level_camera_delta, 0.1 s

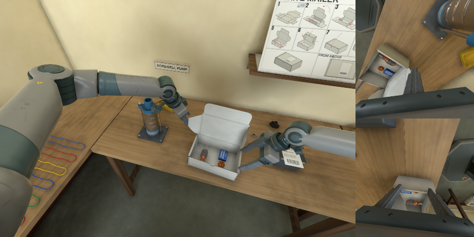R 300 644 384, -40 90 16, -37 0 -93, 90. L 47 582 552, 36 92 16, -48 3 88, 0. Base. Camera 727, 0 71 71, 100 0 0

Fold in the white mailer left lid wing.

R499514501499500499500 L510502479488490497500 B500500499
